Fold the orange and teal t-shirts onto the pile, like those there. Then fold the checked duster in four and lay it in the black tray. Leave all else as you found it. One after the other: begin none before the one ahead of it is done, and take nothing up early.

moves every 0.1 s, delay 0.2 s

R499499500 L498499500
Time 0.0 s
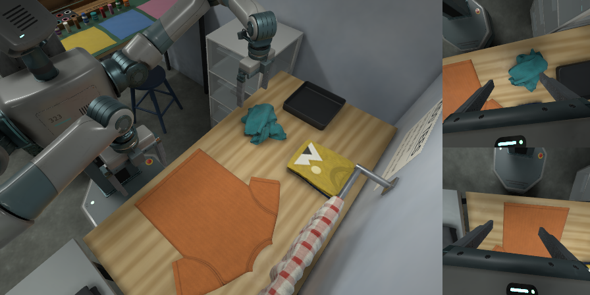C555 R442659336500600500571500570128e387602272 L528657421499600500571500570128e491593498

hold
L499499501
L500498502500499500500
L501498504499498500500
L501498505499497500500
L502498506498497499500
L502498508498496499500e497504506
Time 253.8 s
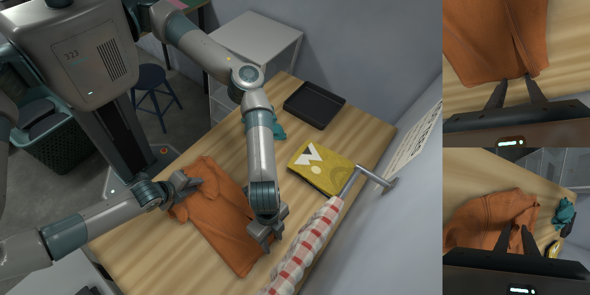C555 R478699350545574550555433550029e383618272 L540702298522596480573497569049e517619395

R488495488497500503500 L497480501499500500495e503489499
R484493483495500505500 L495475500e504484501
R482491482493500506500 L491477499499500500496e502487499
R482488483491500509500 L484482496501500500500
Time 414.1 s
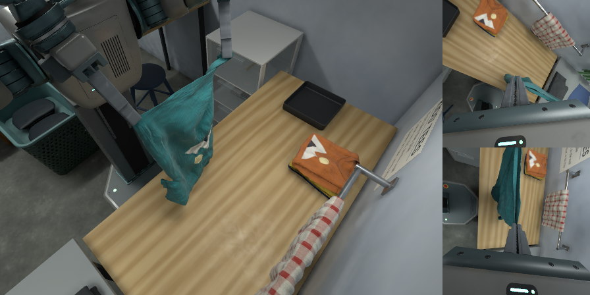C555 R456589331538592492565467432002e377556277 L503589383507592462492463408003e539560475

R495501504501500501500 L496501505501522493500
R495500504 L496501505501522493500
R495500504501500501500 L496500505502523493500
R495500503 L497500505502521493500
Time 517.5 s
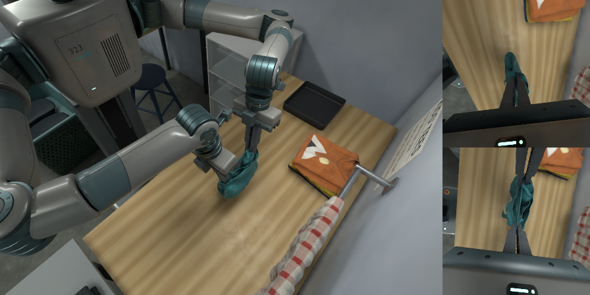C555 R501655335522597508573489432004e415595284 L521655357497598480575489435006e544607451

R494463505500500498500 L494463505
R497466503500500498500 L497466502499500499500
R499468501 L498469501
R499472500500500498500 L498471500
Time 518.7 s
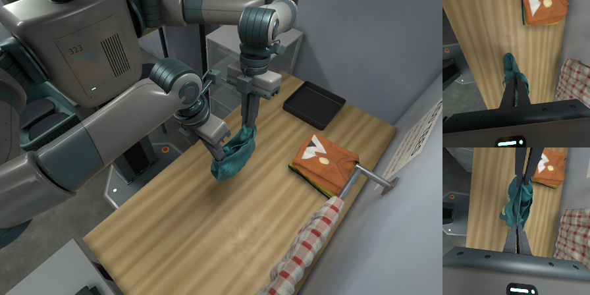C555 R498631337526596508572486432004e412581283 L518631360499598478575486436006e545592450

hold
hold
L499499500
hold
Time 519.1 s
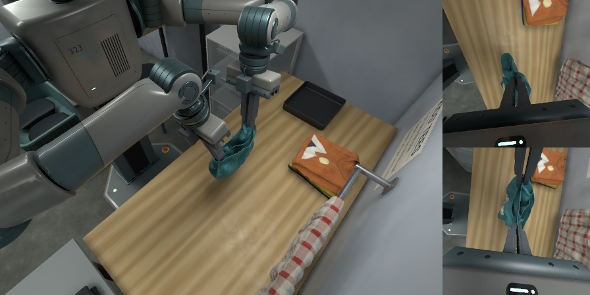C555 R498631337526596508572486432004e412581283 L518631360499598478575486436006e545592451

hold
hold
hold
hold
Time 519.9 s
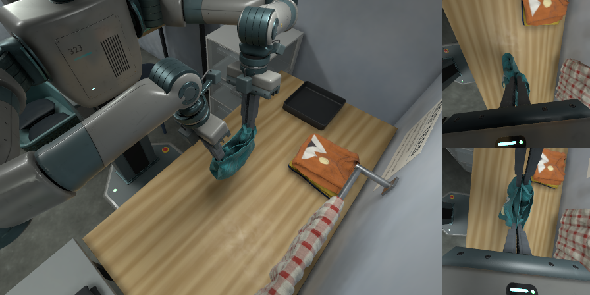C555 R498631337526596508572486432004e412581283 L518631360499598478575486436006e545592450

B502504501
B505513503
B509526505
B514538508
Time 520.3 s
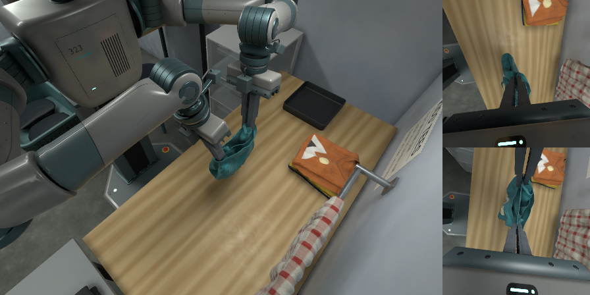C555 R498631337526596508572486432004e413581283 L518631360499598478575486436006e545592451

B518547511
B521554513
B522560513
B522562513
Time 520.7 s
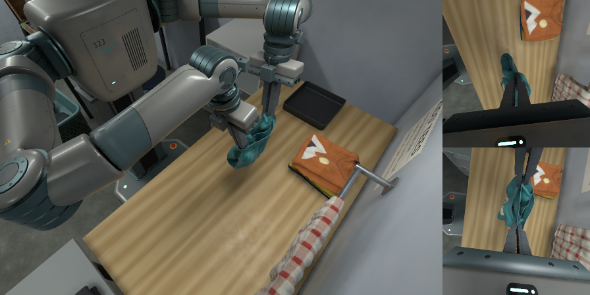C555 R517631349526596509574486434004e430581291 L536631372500598478577486438006e558593462

B522561513
B521557513
B519551512
R498499499 B516543511
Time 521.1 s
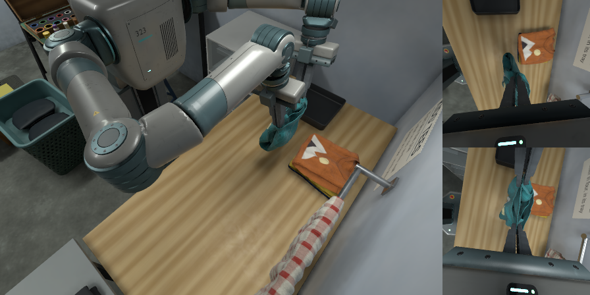C555 R544631368525596510576486437004e459581306 L563631392500598478579486441006e581592481

B513534508
B508522505
B504510502
hold
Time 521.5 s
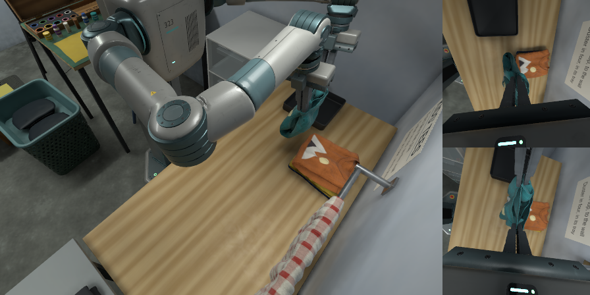C555 R563631381525596510578486439004e480581317 L581631405501597478581486443006e597592496

hold
hold
hold
hold
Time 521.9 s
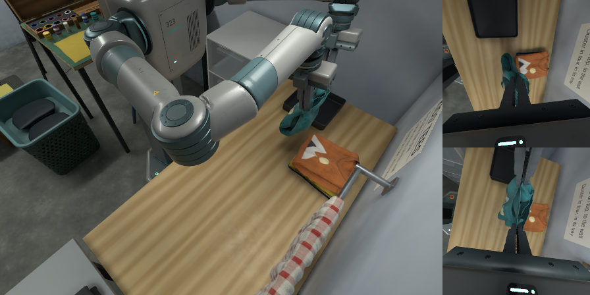C555 R563631381526596511578486439004e483581319 L581631405501598478581486443006e600592498

hold
hold
hold
hold
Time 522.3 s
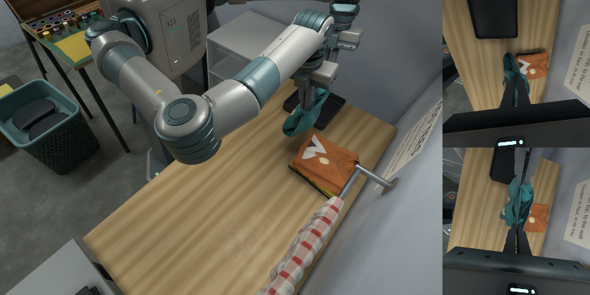C555 R564631381525596511578486439004e484581319 L582631406501598478581486443006e600592499

hold
hold
hold
hold
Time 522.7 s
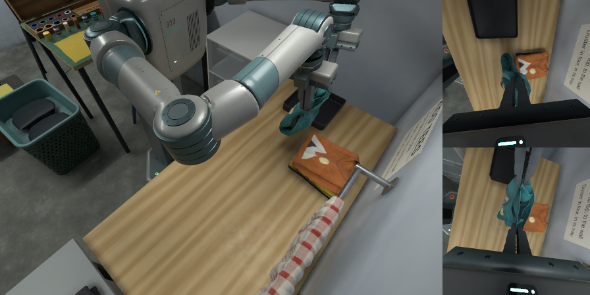C555 R564631381525596511578486439004e483581319 L581631406501598478581486443006e600592499

hold
hold
hold
hold
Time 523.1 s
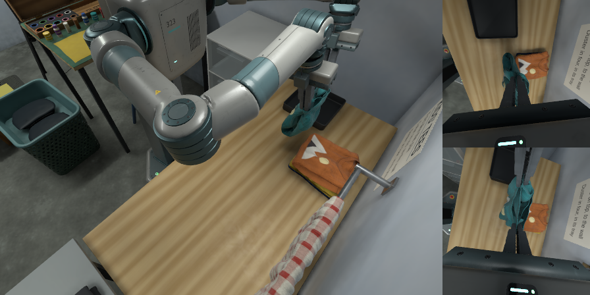C555 R564631381525596511578486439004e483581319 L581631406501598478581486443006e600592499

hold
hold
hold
hold
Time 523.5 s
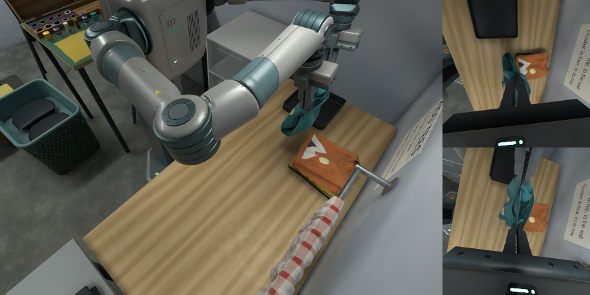C555 R564631381525596511578486439004e483581319 L581631406501598478581486443006e600592499

hold
hold
hold
hold
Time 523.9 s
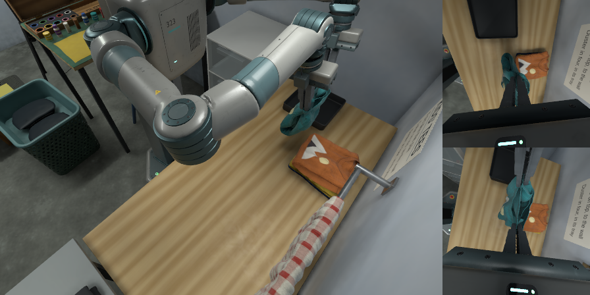C555 R564631381525596511578486439004e483581319 L581631406501598478581486443006e600592499

hold
hold
hold
hold
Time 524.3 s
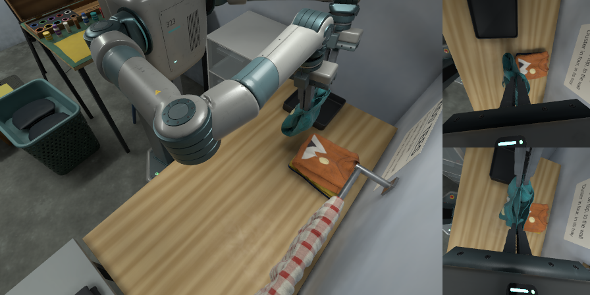C555 R564631381525596511578486439004e483581319 L581631406501598478581486443006e600592499

hold
R499499500 L499499500
R502499497 L502500497
R506499493499501499500 L506501493499501500500
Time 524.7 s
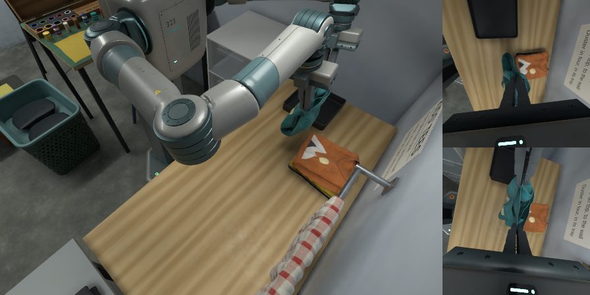C555 R564631381525596511578486439004e483581319 L581631406501598478581486443006e600592499

R510500490499503498500 L510503490499501499500
R512501488498503498500 L512505488499502499500
R514501486498504498500 L513507486499502499500
R514502485498504497500 L514509485498502499500
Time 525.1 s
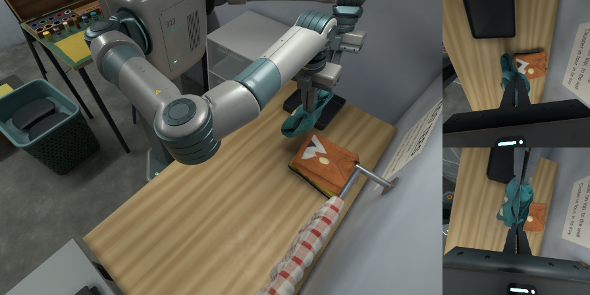C555 R566631379526596510577485438004e484581319 L584632403501597477580486442006e600593498

R515503485498504497500 L514511485498502498500
R513505487498503497500 L514512486498501497500
R512507488498502497500 L512513487498501497500
R509510490498502497500 L510513489497500497500
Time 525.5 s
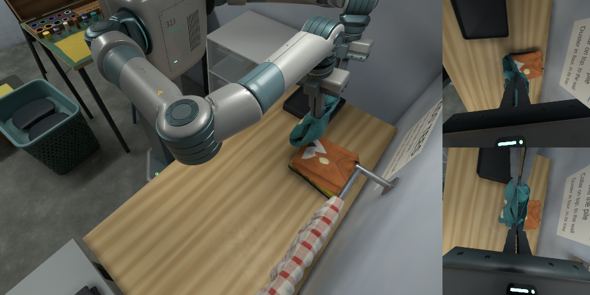C555 R571633374529595506574482435004e484582320 L589636398502597476579484440006e599595495

R507511492498502497500 L508513491497500497500
R505510494 L506511493498500497500
R503506496499501498500
L501502498
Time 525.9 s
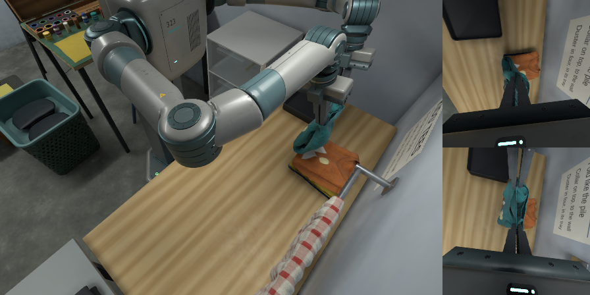C555 R575636370532595504572478434004e485584320 L593641394505596473578480441006e599598494

hold
hold
hold
hold
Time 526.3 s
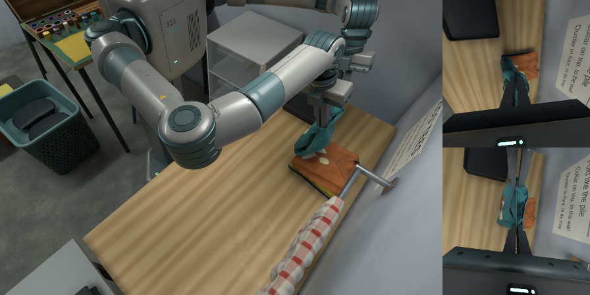C555 R576638369533594503571477433004e484585319 L594642393506596473578479441006e599599493

hold
R500499501 L498499500
hold
hold
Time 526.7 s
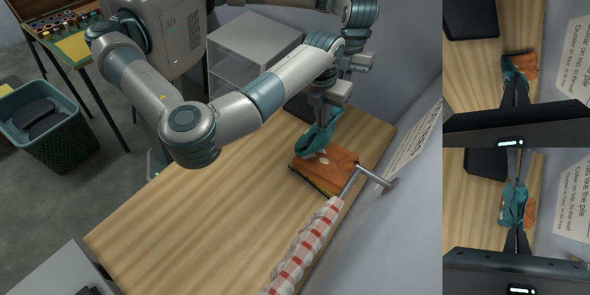C555 R576638369533594503571477433004e484585319 L594642393506596473578478441006e599599493

hold
hold
hold
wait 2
L499500501
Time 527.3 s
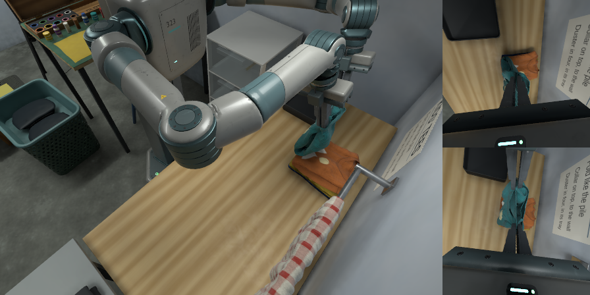C555 R576638370533594503571477433004e485585320 L594642393506596473578478441006e599599493

R498503500499500500500 L497504501
R497508499 L495509502499499499500
R496513499498499499500 L494513501
R496514499498499498500 L495514501498499498500
R497514499498499498500 L496513500498499498500
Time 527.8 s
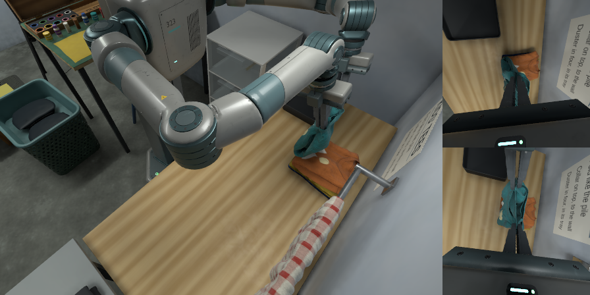C555 R576639369533594502571477434004e485585320 L593644394506596472578478441006e599600494

R498513499497500498500 L498512499498498498500
R502512496497500498500 L502511497498498498500
R506510493496500497500 L507509493497498498500
R513509488496501496500 L513508488497499497500
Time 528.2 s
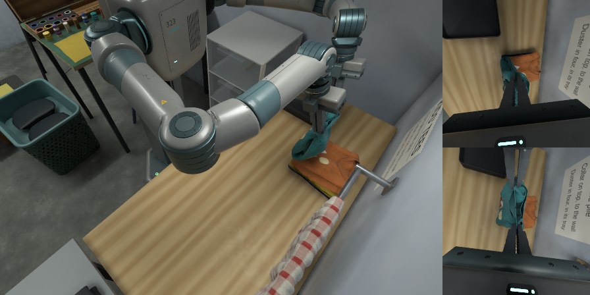C555 R575645369535594500571473435004e484588319 L592649394509595470578475443006e599604495

R518509484496501496500 L517508484497499497500
R521509481495501496500 L520508481497499496500
R522510479495500496500 L523508480496498496500
R522511480495500496500 L522509481496498496500
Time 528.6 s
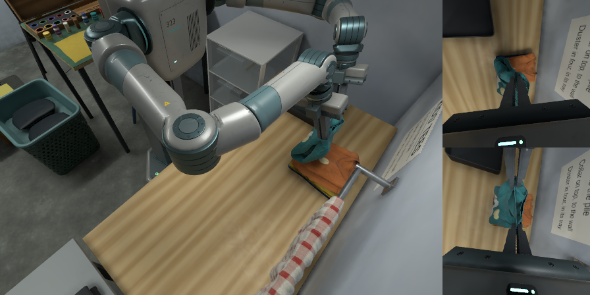C555 R580648365538592495570468436004e485590319 L597652389512594467578471445006e599606494

R519512482496501496500 L519510483496498497500e498506489
R517513484496501496500 L516511485497499497500e498507490
R515514486496501496500 L514512486497499497500e498508491
R513515488496500497500 L513514488497499497500e498509492
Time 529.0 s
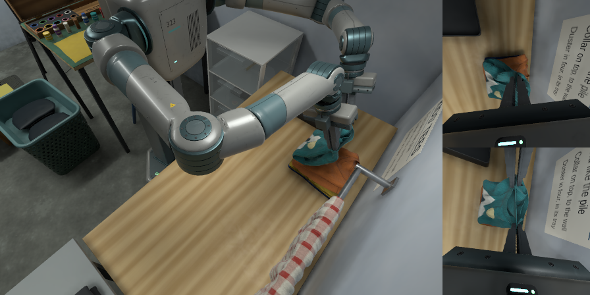C555 R588652358541590490568462437004e487593320 L605656383516592464578466448006e598609491

R512514489496500497500 L512514489497498497500
R511514490497500497500 L511513491
R509514491497500498500 L509512492498499498500
R508513492497500498500 L508511493498499498500
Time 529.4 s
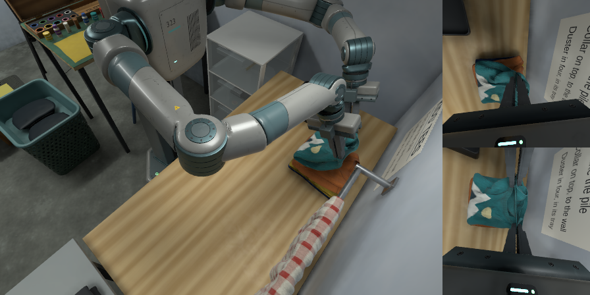C555 R593658353544589486567457439004e488596322 L610661378519590461578462450006e598611489

R506512493 L507511493498499498500
R506511493498500498500 L506510494498499498500
R505510495498500498500 L506509495
R503506497 L503506497
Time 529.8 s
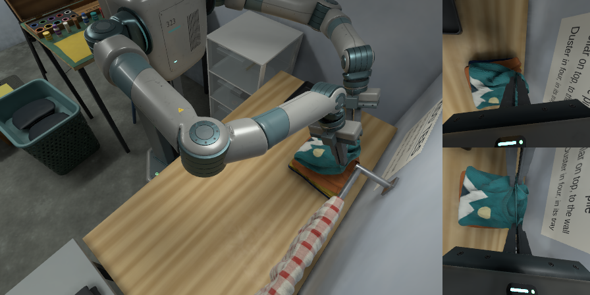C555 R596663350546587483566454440004e489599323 L613666375521589460578460452006e597614488

hold
hold
hold
hold
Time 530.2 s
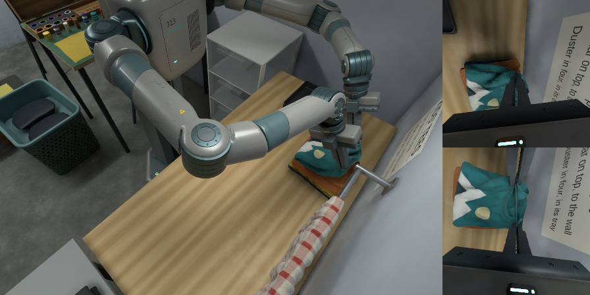C555 R597665349547586482565452441004e490601323 L614668374522589459578459452006e597615487

hold
R501504498 L502502498
R503508496 L505506496499499499500
R506514494499500499500 L507511494
R507516494 L508514493499499499500
R508519493498500498500 L508516492499499499500
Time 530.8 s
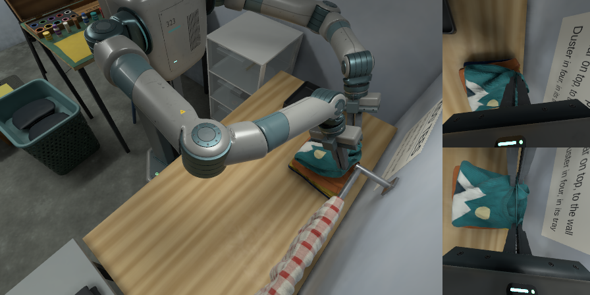C555 R598667349547587482565453441004e490602323 L615669374522588459578458452006e596616486

R507521493 L508518493498499499500
R506522494499500498500 L507519494
R504521495499500498500 L507519495499499498500
R503519497 L505516496499499498500
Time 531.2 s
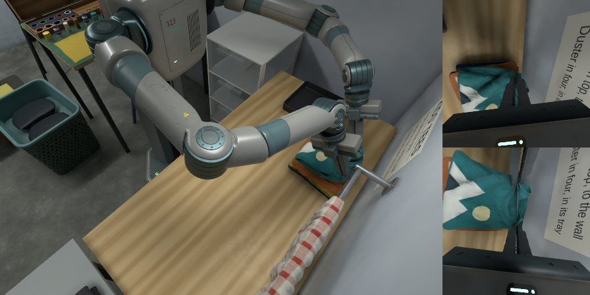C555 R601673346548586481565451442004e491606325 L618675371523588458578457454006e595619484

R501516498499500499500 L503513497
R501509499 L501508499
hold
hold
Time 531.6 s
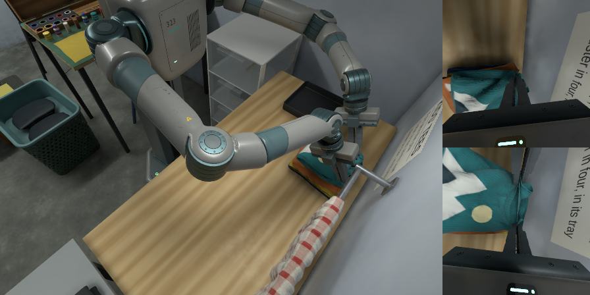C555 R602680345549585480564450442004e491610326 L620681370525587458578456455006e594623483

hold
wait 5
R499497500500500500526 L499496500500500500524
R499495500 L499494500
R499493500 L499493500
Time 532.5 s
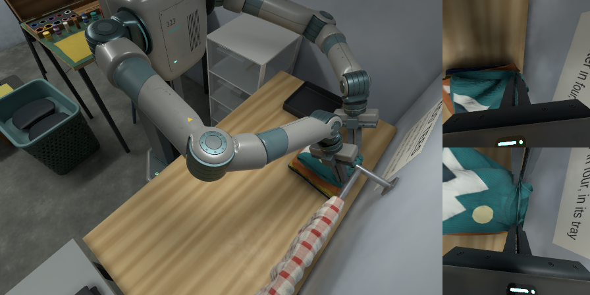C555 R603682345549585480564449442004e491611326 L620682369525587457578456455006e594623483

R498492500 L499493500
R498492500 L499492501
R499492500 L499492501
hold
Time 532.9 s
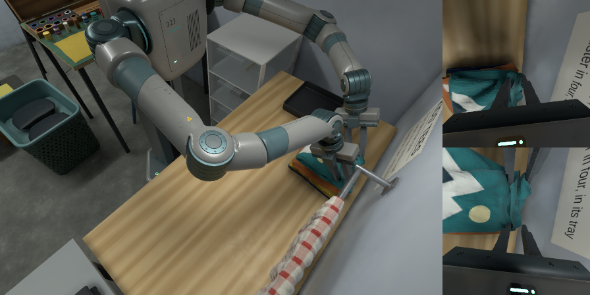C555 R603680345549585480564450442030e491610326 L621680369525587457578456455030e594622483

hold
hold
hold
hold
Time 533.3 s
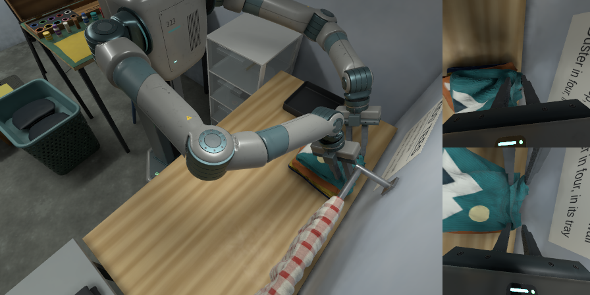C555 R603678344549585480564450442030e491609326 L621679369525587457578456455030e594622483

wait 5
R501497500499500499500 L500497497499500500497
R503496498499500498496 L502496495499500499500
R506496497499500498500 L504496492499500499496
R507498495498500498495 L505497491499500498493
R509500495497501498500e507500507 L507500490498499498500
R510502494496501498497e508500508 L508502489498499497497
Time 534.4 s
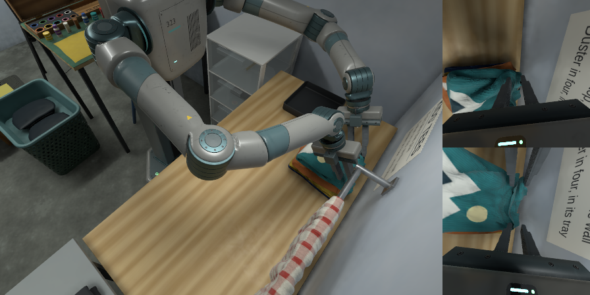C555 R604678344550584479563448443026e492609326 L621678368526586457577455456026e594622482

R511503494496501497500 L509503490498499497500
R510502493496501497500 L508502491498500497500
R507497495497501497500 L506495492497500497500
R503489497497501497500 L504488495
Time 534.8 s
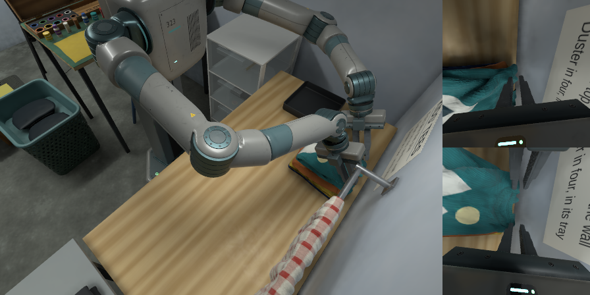C555 R608678342552582476562444444018e494609328 L624679364528585455577452457017e593622479

R500483499 L501483498
R498481501 L499482501e502490499
R496483503501500500500 L497483503
R494485504 L496484505
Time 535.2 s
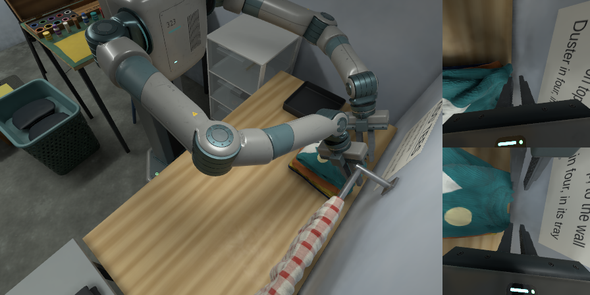C555 R610676340554579472559440446018e495608328 L626676362530583453575449459017e593622478

R492487505 L494486506501501500500
R491488506501501500500 L492488507
R490489507 L492490508
R490491507 L492491508
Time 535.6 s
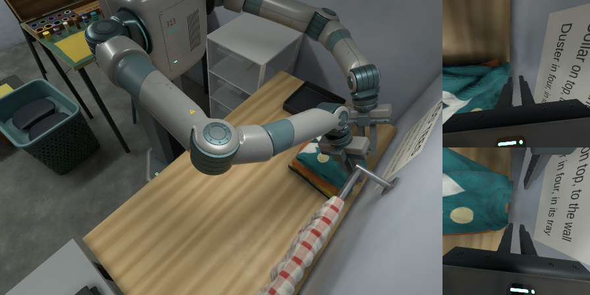C555 R608671341554580473559441445018e494605327 L626671363530583453575449458017e595619480

R490492508 L492492508
R491494507 L492493507
R493495505 L494495506
hold
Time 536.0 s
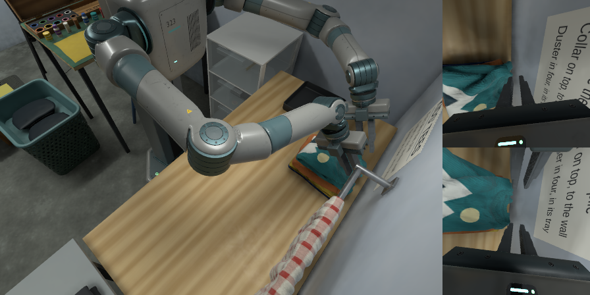C555 R605668344554580473559441444018e492604326 L623668366530583453575449458017e595617482

hold
hold
R491495507501500501500 L493495506501501500503
R483490514501500502503 L486490512502501500504
